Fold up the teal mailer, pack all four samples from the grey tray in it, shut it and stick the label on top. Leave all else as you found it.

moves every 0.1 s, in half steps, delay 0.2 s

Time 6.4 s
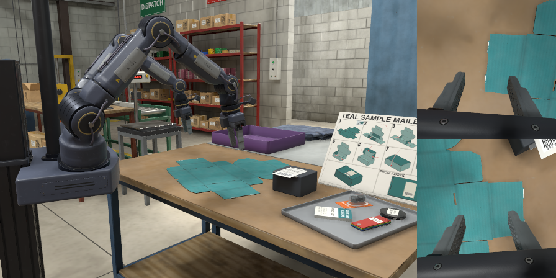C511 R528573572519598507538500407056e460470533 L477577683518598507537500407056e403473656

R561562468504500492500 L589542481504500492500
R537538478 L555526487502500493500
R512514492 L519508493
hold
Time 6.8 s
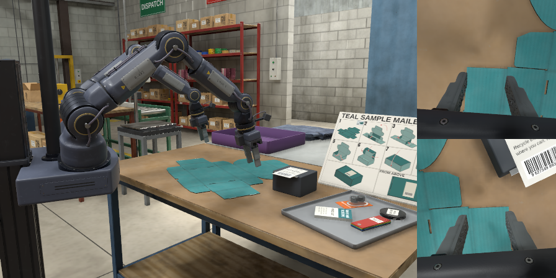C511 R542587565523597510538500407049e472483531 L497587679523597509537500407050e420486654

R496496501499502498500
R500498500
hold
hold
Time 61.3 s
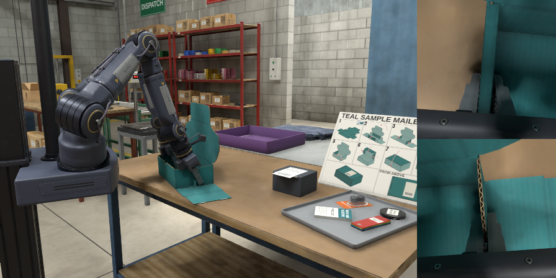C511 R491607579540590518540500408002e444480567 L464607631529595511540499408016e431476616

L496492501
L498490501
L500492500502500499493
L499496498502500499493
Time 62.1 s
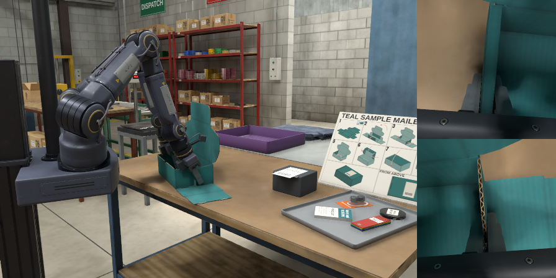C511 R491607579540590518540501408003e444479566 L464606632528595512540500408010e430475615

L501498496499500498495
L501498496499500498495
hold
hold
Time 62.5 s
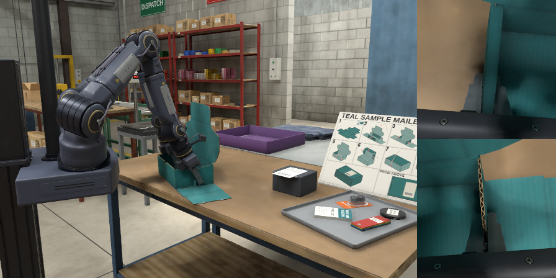C511 R491607579540590518540501408002e444479567 L464607632527595513540501408009e430475614

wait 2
L499502498499500496508
L499508498
L501510497
L501512497
L501516497
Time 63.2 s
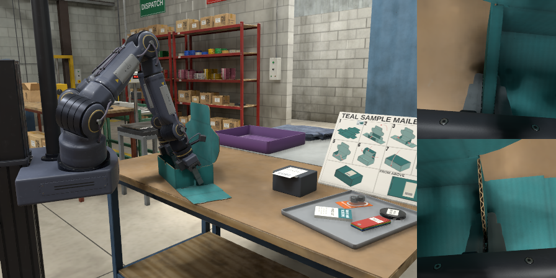C511 R491607579540590517539500408002e443479567 L464607632528595512540500408010e430475615

L499518498500500500510
hold
L499516498
hold
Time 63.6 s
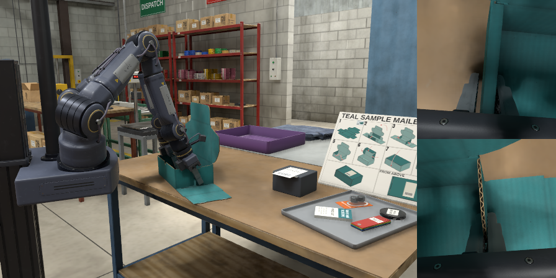C511 R491607579540590517539500408002e443480567 L464608631527596512540500408020e431476615

hold
L502514499502500495491
hold
hold
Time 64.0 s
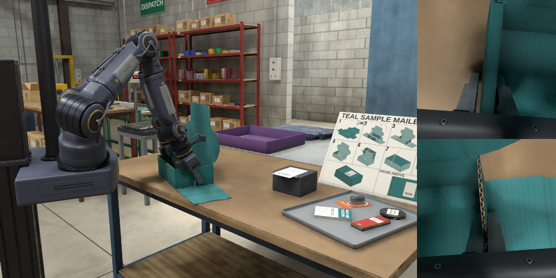C511 R491607579540590517539500408002e444480567 L464608631527596511539499408020e431476616

hold
hold
hold
hold
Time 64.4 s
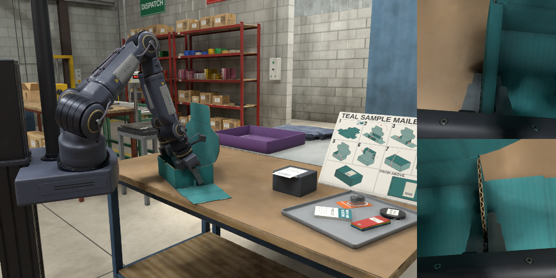C511 R491607579540590517540500408002e444480567 L464608631527596511539499408012e431476616

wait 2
L499502498
R498502501500500500514 L499492498503500497489
L499492498
L499494496
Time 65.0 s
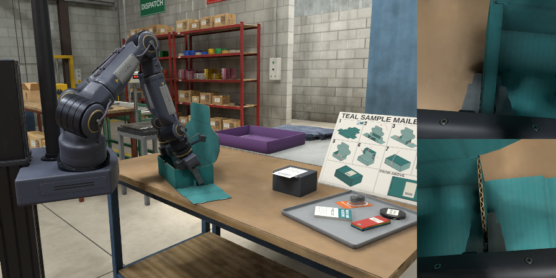C511 R491607579540590517539500408002e443479567 L464608631527596512539500408011e430476615

L499496496
R497494499 L497496499499498498500
R497454499
R499412498
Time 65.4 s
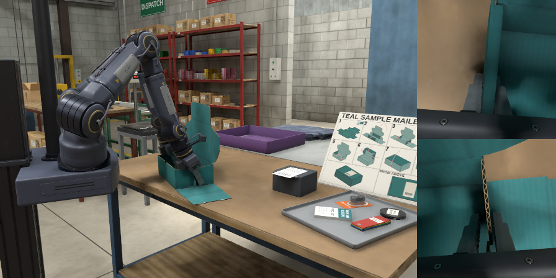C511 R491607580540590517540500408016e444479567 L464607631528595512539500408009e430475614

R498390494
R501396485501498504497
R507432455505496515500
R517472422509496526500
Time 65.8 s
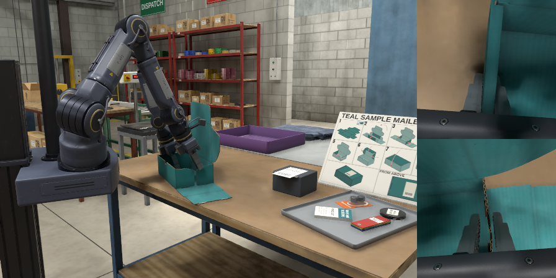C511 R490589579540590518540500408016e437467558 L464607631528595512540500408009e430475614

R522494407511496530497e587498333 L501500497492500496500
R523504409513496529500e569514354 L500498500483500493500
R519516415513494529500e558528377 L497498503482500491500
R523528409513494531500e560544388 L497498503
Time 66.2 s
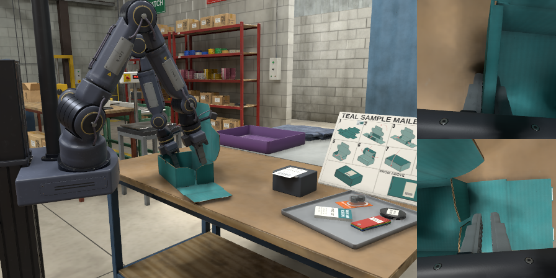C511 R495583561520595525541515410011e451461520 L464607631530595507540494408009e429475621

R529538407514494533495 L497498499
R530544405515494535500
R524550419513494529495
R518558436509496525500
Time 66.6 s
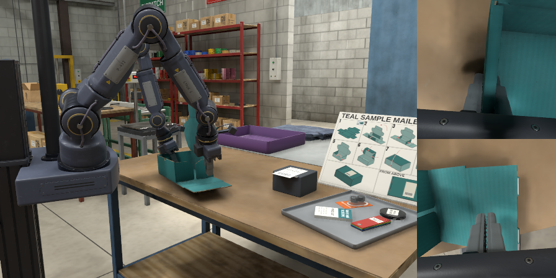C511 R500589545499594534540531414001e461468503 L464607631532595503540490409009e427475627

R509564461506498517500
R503566484
R496552501
R492524513
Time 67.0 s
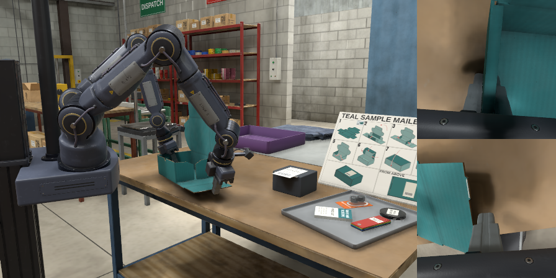C511 R504604533483590539536543417000e473486493 L464607631532595504540490409009e427475627

R490504519
R490498520
R491492518497500499500 L498498501500500500500
R493482511495500498500 L498498501503500501500
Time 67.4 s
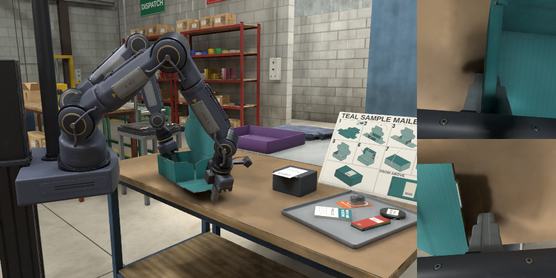C511 R503607536483591539536542417000e475488494 L464607631532595504540490409009e427475627

R496472506492500496500 L499498498505500502500
R496470506492500496500 L499500498507500502500
R496470506492500496500 L499500498507500502500
R494470508490500497500 L499500498505500502500
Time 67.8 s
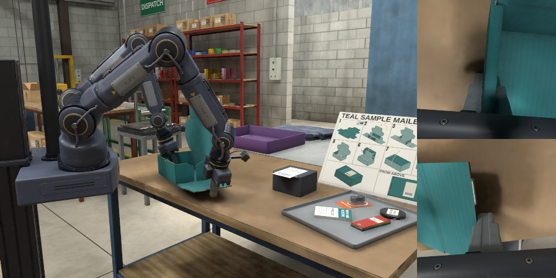C511 R502602538485593535537538415000e472482498 L464607631530595507540494409009e428475622

R495466510490500497500 L498498501505500502500
R492466513493500498500 L498498501507502502500
R492464513492500496500
R490460520492500496500
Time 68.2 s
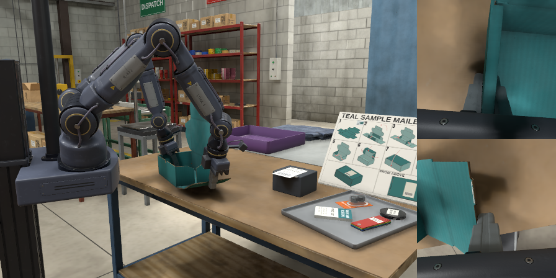C511 R502597539487595529538532413000e469477502 L464607631529595510540498408009e429475618

R485466531492500496510 L498500501502500499500
R481478543495500498508
R479492543503500501525
R481500536515500507500
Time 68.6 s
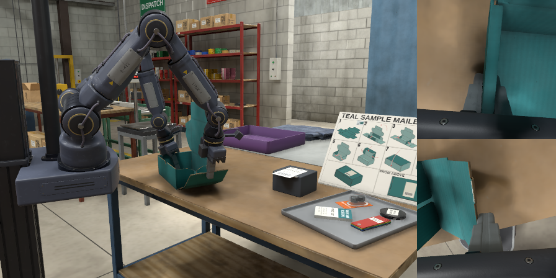C511 R499590544490597524539526411000e464471507 L464607631528595513540500408009e430475614

R486504526525500510537
R491506518530500513500
R494504513525500510500
hold
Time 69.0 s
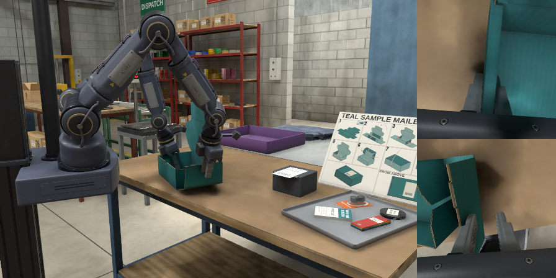C511 R496590551484591538536541416039e466474503 L464607631528595512540500408009e430475614

R497498503504500501500
hold
hold
R499510498513498506522
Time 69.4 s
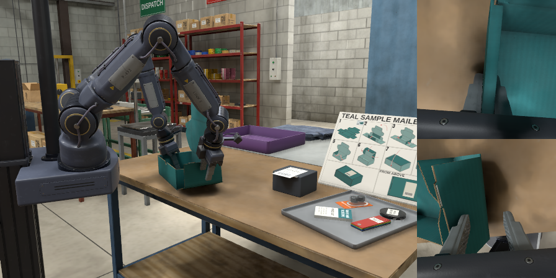C511 R496590552481588543535547419043e467476500 L464607631528595512540500408009e430475614

R501522497527498512540
R501528497535500515540
R498526505537500514540
R490522519535500515530
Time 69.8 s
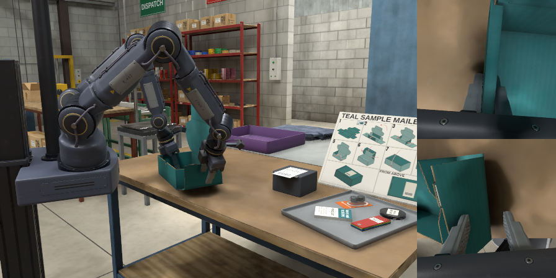C511 R496593552476581553533559426049e470481495 L464607631528595512540500408009e430475614

R485518529533500514513
R483512536529500511500 L498498501
R481508536524502508493
R481502541515502507500
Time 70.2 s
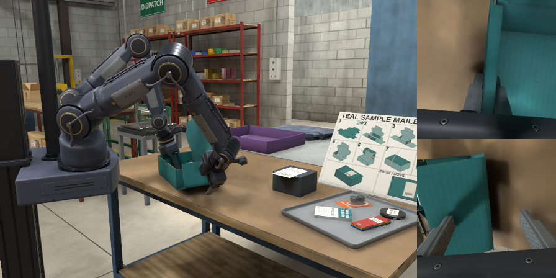C511 R495597556468562572525578443086e477496485 L464607631528595512540500408009e430475614

R481498541506500504487
R482492538
R484486531497500497489
R485478531492500496500
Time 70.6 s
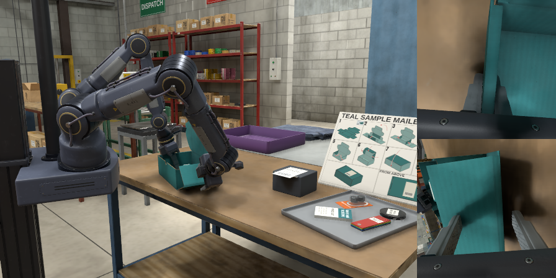C511 R491598565465553577521585451065e480503484 L464607631528595512540500408009e430475614

R484472533490500497500
R482474538490500495500
R479476543487500494512
R476482547480500492500
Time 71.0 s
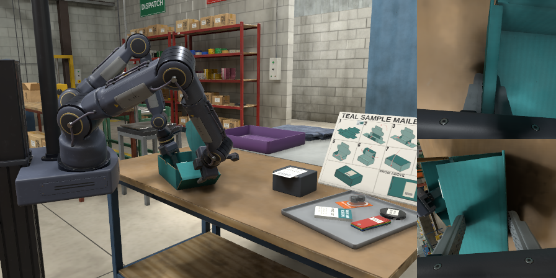C511 R488593571467559574524581446056e478496489 L464607631528595513540500408009e430475614

R476492547473500488507
R484502531467500486500
R494506513467500484489
R497508503467500484500
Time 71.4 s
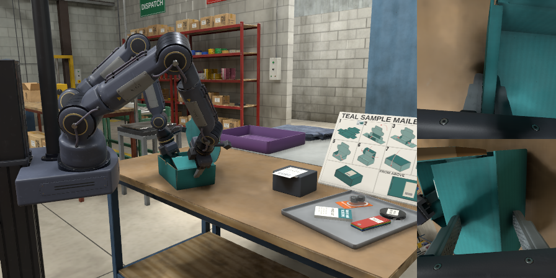C511 R484591580472574562529568433068e475485503 L464607631528595512540500408009e430475614

R498508501465500485495
R498510501463500486500
R498508501465500485496
R499510498467500484500
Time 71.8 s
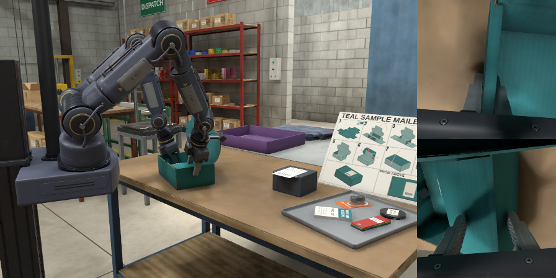C511 R483593580482589541536545418054e468476520 L464607631528595512540500408009e430475614

R499510498465500485497
R499510498465500485500
R499510498465500485496
R501512496471500483500
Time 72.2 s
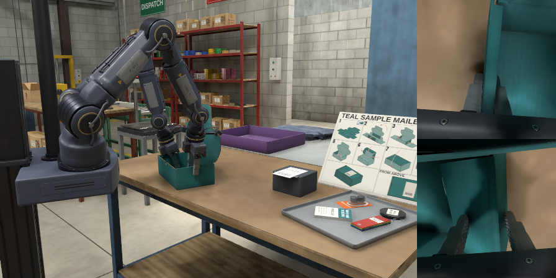C511 R484595580491597521539523411047e461472535 L464607631528595512540500408009e430475614

R502516495479500482494
R504522494492500477500
R505528496504500475500
R503530497508500476500
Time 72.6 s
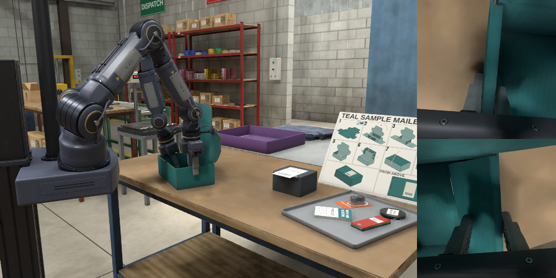C511 R485598580506600503540501409037e448472554 L464607631528595512540500408009e430475614

R504530499509500478500
R504530501509500478500
R504528501508500480490
R502518495506500487500
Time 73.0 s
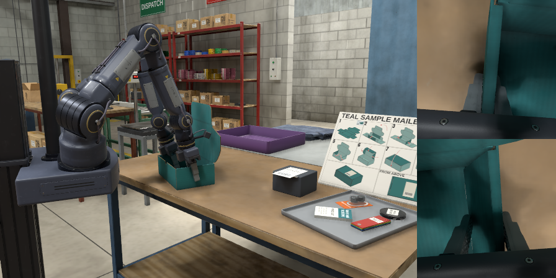C511 R486604580521597509540500409037e447474558 L464607631528595512540500408009e430475614

R502506489502500495480
R502500489
R502498489500500500471
R504498486
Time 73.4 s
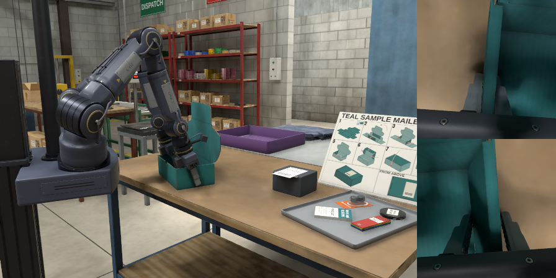C511 R486607579528595513541501409033e447476561 L464607631529595512540500408009e430475614

R502500487497500499500
hold
hold
R499502496498500501494
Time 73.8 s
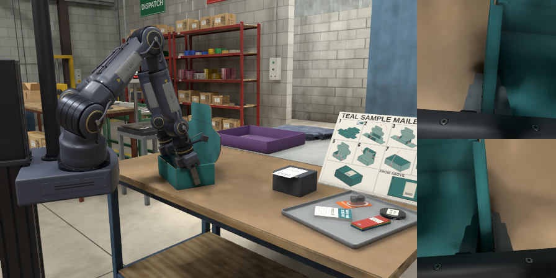C511 R487606578528595513540501409012e448476559 L464607631528595512540500408009e430475614

R499502496498500501494
R499500498497500499495
R499500498497500499495
R499500498500500500495
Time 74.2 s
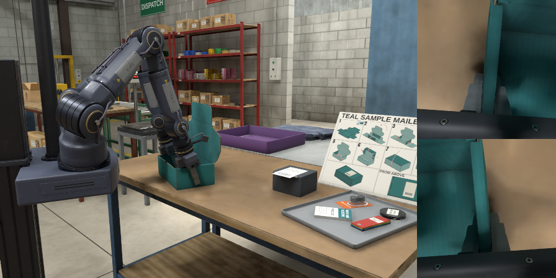C511 R487606577528595513540500409009e448476560 L464607631528595512540500408009e430475614

hold
hold
R499506498500500500508 L497500497499500498508
R497512499 L494504494499498498500
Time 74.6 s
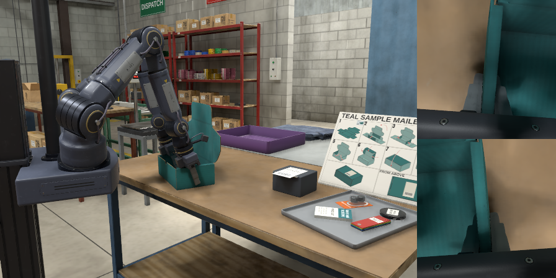C511 R487606577528595513540500409009e448476560 L464607631528595512540500408009e430475614

R499516498 L495508493
R499520498 L498510494
R499516498 L498514494
R499518498499500498510 L498518494499500498510
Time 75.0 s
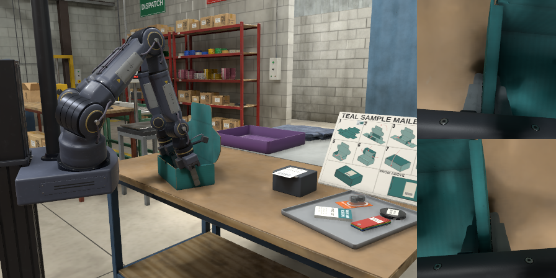C511 R487607577528595513541500409010e449477560 L463608631528595512541500409010e431476614

R499518498499500498500
hold
L499514498503500497500
hold
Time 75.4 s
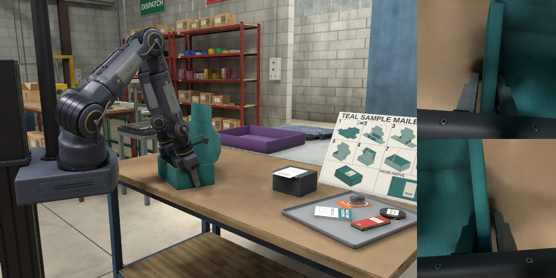C511 R487608577527596512541500409020e450478560 L463608630527596511541499409020e431476615

R502514499502500495491 L499514498503500497491
hold
hold
hold
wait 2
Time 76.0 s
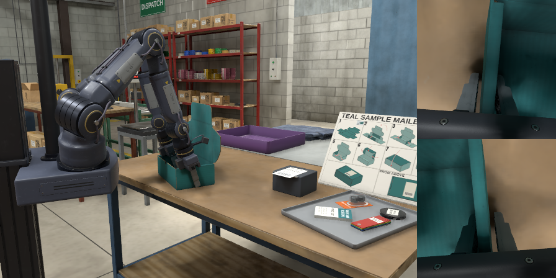C511 R487608577527596512541500409020e450478560 L463608630527596511541499409015e431476615

hold
hold
hold
hold
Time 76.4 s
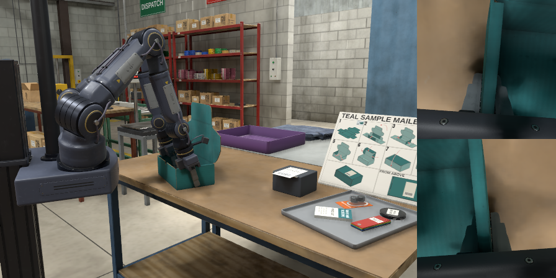C511 R487608577527596512541500409011e450478560 L463608631527596511541500409012e431476615

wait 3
R503504501 L502502499
R503494503501500496503 L502492499502500495497
R506492504502500495497 L502490499
hold
R498496501
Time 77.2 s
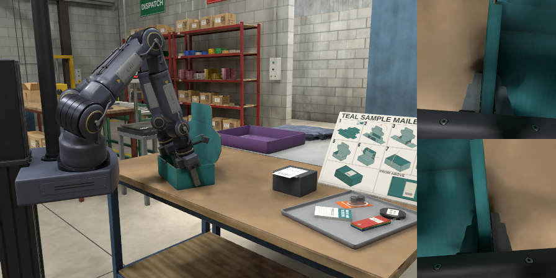C511 R488607578528595512541500409013e449477560 L464607631528595512541500409011e430475614

hold
R497498499500500500500
R500500500 L501498497500500500497
R508500499500496500500 L506498494500496500500
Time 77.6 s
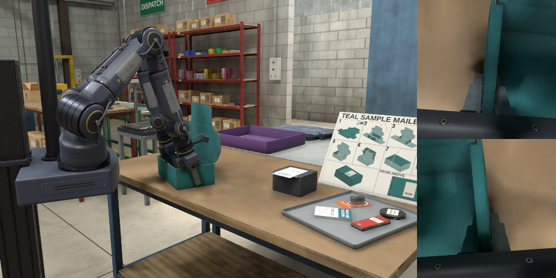C511 R488607577529595513541500409009e449477560 L464607631528595512541500409010e430475614

R522498496500492500497 L511498488500492500500
R542496494500488500500 L520498480500488500500
R563496492500482500500 L530496472500482500500
R581496490500476500500 L542496462499476498500
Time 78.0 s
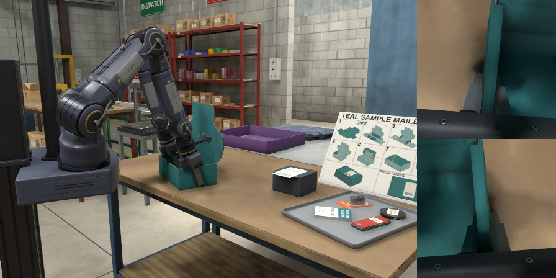C511 R493607577528595514545500411009e453477556 L466607629527595514546500411010e431475610

R590498489502472499500 L546496456499472498500
R593498488502472499500 L549498453500472500500
R594500490500472500500 L551500452500472500500
R583500494500476500500 L546500456499474498500
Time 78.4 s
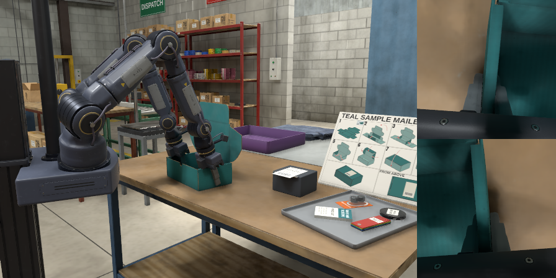C511 R511606575524595519562500421009e467482541 L475606621524595519562500421010e433479595

R566502496500480500500 L538500463499480498500
R548502498500484500500 L529500473501486497500
R527502499500490500515 L517500481500490500515
R511500500 L507500491
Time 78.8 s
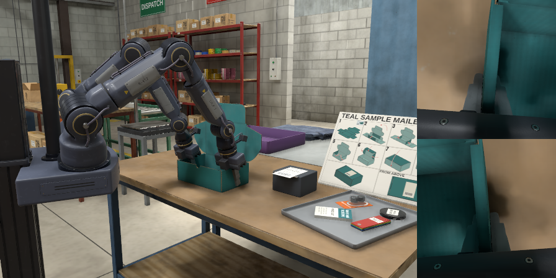C511 R526607574521595522573500431009e475488532 L483607614521595522573500431010e434483585

hold
hold
hold
hold
